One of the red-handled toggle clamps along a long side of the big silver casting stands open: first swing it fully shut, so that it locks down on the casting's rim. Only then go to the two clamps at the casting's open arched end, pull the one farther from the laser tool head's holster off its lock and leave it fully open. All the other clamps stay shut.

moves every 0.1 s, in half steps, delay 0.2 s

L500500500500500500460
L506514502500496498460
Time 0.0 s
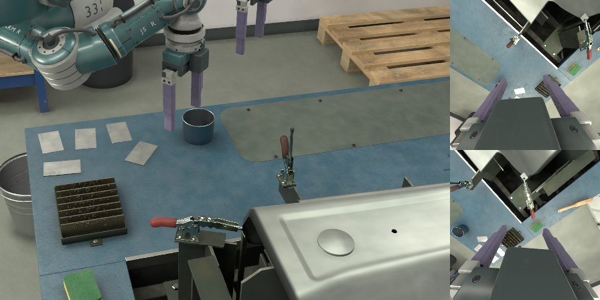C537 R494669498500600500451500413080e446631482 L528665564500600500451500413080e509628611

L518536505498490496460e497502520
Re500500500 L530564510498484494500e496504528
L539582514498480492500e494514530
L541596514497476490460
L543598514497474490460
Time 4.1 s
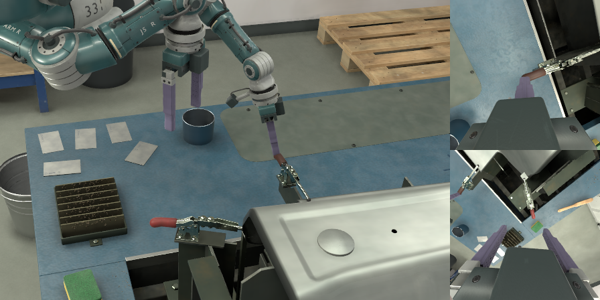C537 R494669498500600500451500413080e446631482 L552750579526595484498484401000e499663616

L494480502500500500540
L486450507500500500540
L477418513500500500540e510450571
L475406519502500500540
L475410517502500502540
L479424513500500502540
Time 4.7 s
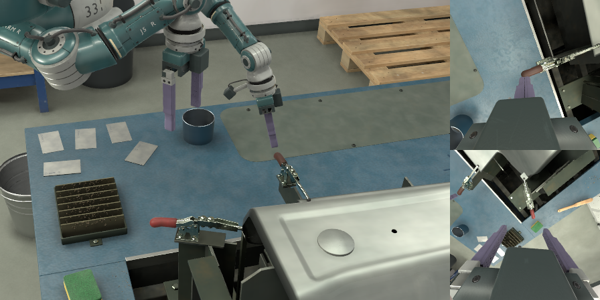C537 R494669498500600500451500413080e446631482 L549740581526595484498484401008e500656628

L488452507500500502540
L494480504500500500540
L498496500500500500540
hold
hold
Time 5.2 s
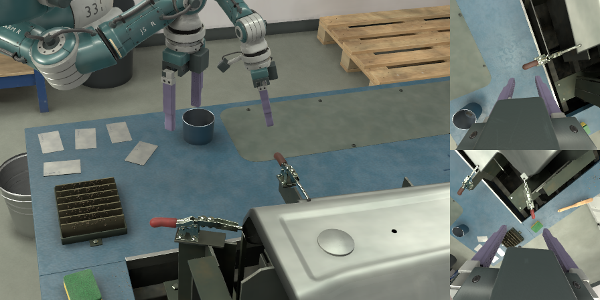C537 R494669498500600500451500413080e446631482 L546727583526595484498484401049e499650634

hold
hold
R490522497498496494465e479508477
R480548493497490490500e462518460
R471576488495484484500e443520445
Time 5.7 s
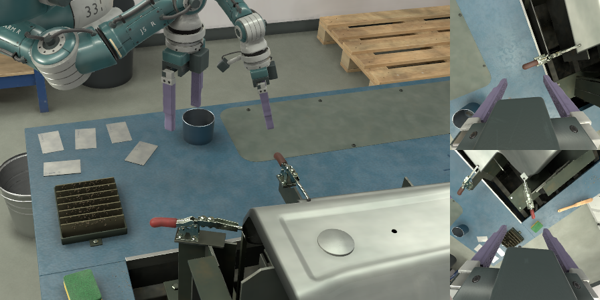C537 R494669498500600500451500413080e445631481 L546727583526595484498484401080e499650634

R467588488493480482500e431528444
R463598488493478480500e427540450
R462600490495478480500
R468598490495478480500
R470600490493478480500
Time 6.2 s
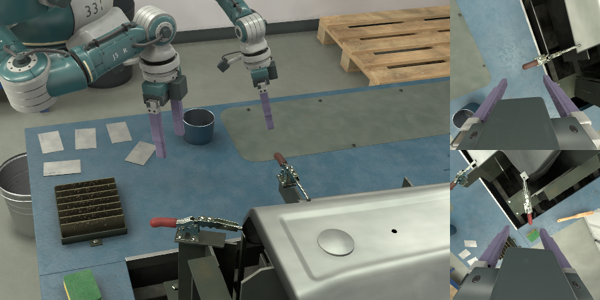C537 R488686496513599495462501407062e433637471 L546727583526595484498484401080e499650634

R474600491493480480500
R478602491493480480500
R484598491495482482500
R490592491497486486500
R496580492
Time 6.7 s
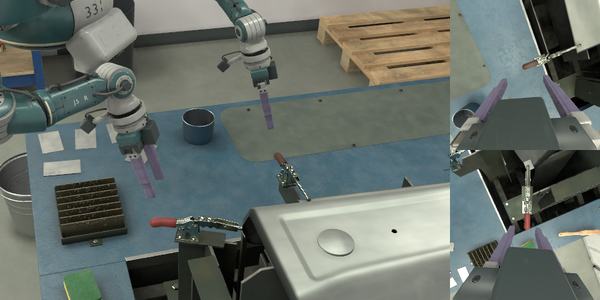C537 R481712493532594494481501402045e414651466 L546727583526595484498484401080e499651634

R500568492498498498500
R506552494
R508538496
R506522498
hold
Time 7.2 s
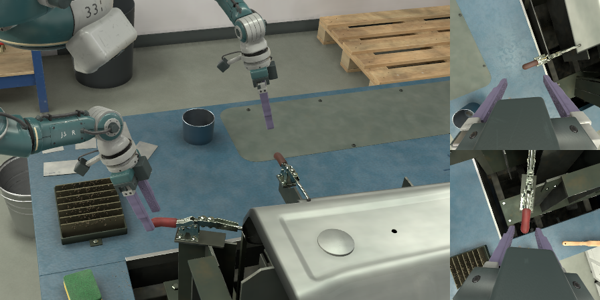C537 R480728492537593494485500401045e412657468 L546727583526595484498484401080e499651634

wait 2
R500500500500500500460
R500500500500500500460
R500500500500500500460
hold
R500500500500500500460
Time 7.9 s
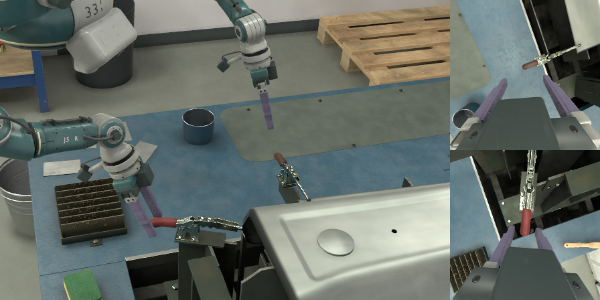C537 R481731491537593494485500401045e413659469 L546727583526595484498484401080e499651634

hold
hold
hold
hold
hold
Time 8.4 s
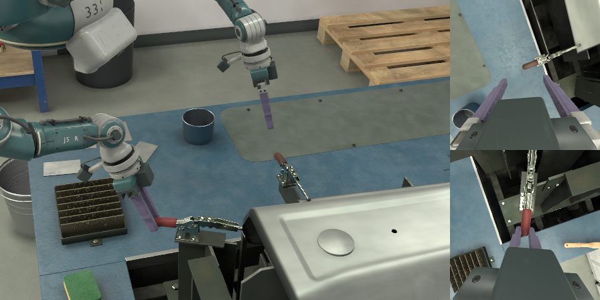C537 R481731492537593494485500401015e413659469 L546727583526595484498484401080e499651634

R498496500
R498488500500500504500
R498476500502500506500
R498464500501500510500
R500452500501500510500
R506454498501500510500
R512454497499500510500
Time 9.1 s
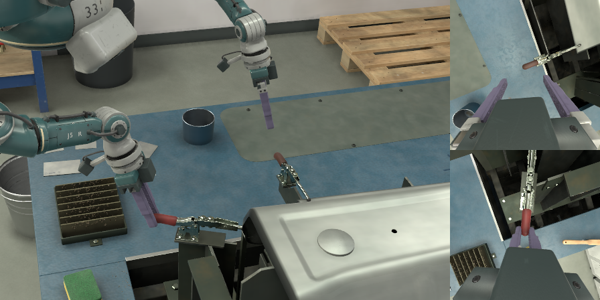C537 R481727492531595496485501401015e414657468 L546727583526595484498484401080e499651634

R518454495501500510500
R524456495501500510500
R528458494499500510500
R530464494500498506500
R530472494500500504500
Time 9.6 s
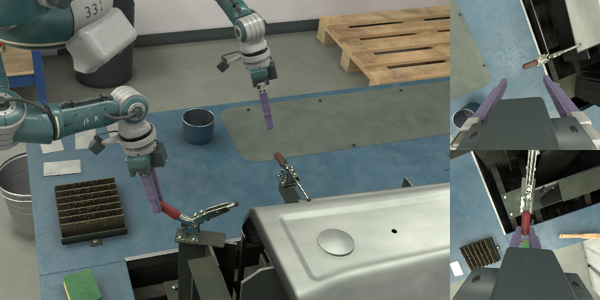C537 R484717491519598497485500401015e423651469 L545727583526595484498484401080e499651634

R524482495
R516490497
R510496499500500496500
hold
hold
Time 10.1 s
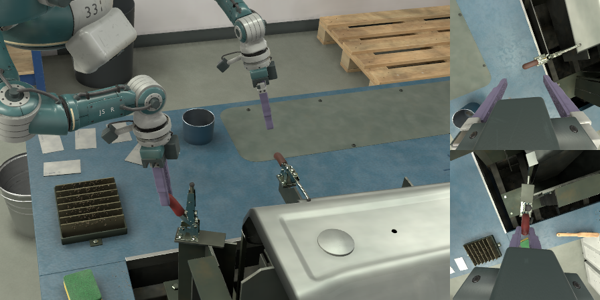C537 R487713491515599497485500401015e427649470 L545727583526595484498484401080e499651634

R508498498500500498520
hold
hold
hold
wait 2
R496498500500500500540
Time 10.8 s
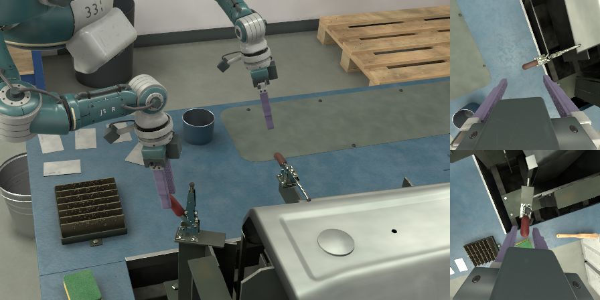C537 R488713491516599497485500401035e427649470 L546727583526595484498484401080e499651634

R480482503500500500540
R460464506500500500536
R444448507e457472472
R435444508e454468471
R437446509
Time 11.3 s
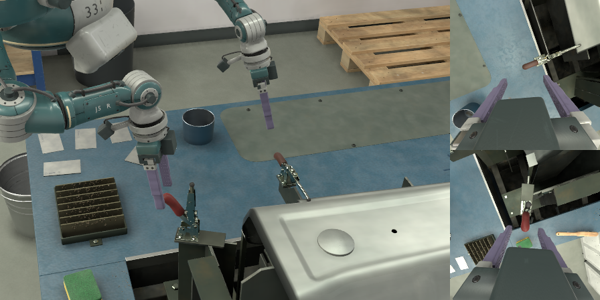C537 R484709491516599497485500401062e425648469 L546727583526595484498484401080e499651634

R447456509
R466472506
hold
hold
hold
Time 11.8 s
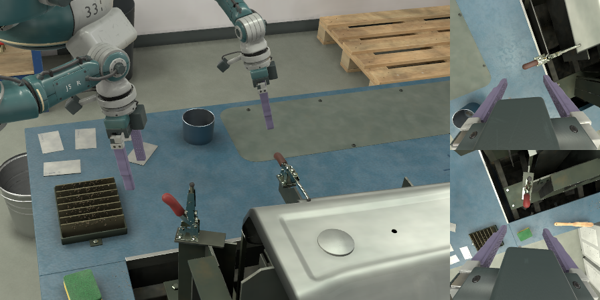C537 R471698493517599497485500401080e415642464 L546727583526595484498484401080e499650634

hold
hold
hold
hold
hold
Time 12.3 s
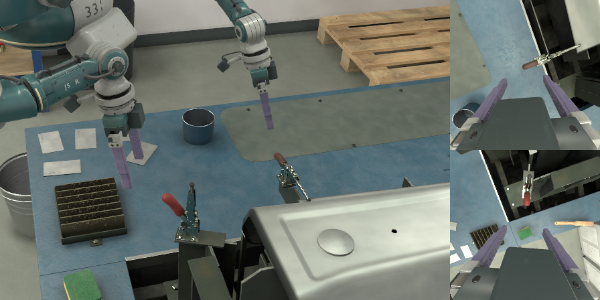C537 R471698493516599497485500401080e416642464 L546727583526595484498484401080e499650634

hold
hold
hold
hold
hold
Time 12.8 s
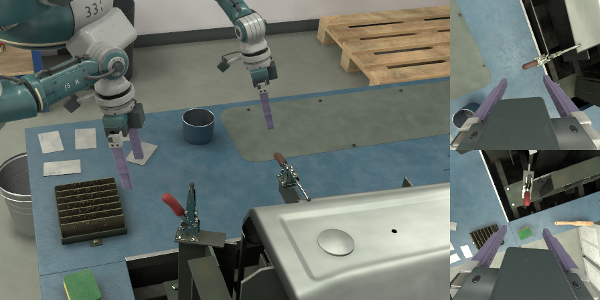C537 R471698493516599497485500401080e416642464 L546727583526595484498484401080e499650634

done
